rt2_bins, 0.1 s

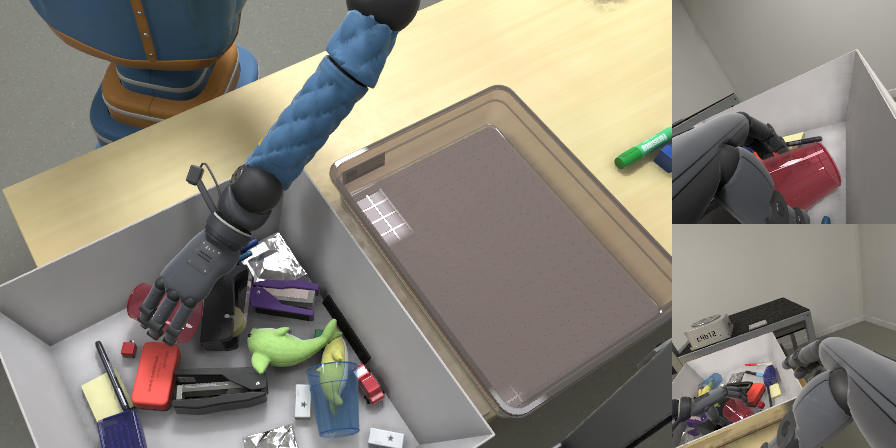R 575 -27 276, -12 79 -59, 98 20 6, 96, tips 17 -13 122, 29 106 124, 6 107 125, -18 107 121. L 652 279 38, 30 -30 -91, -90 22 -37, 58, tips 16 -10 124, 27 -83 125, 6 -85 124, -16 -86 121. Camera 1028 590 998, -51 -10 -85, -23 97 3

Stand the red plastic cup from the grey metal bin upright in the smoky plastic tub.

0 128 128 128 128 128 128 0 128 128 128 128 128 128 128 128 128 128 128 128 127 129 135 128 128 128 141 128 128 128 128 128 128 128 128 128 128 128 128
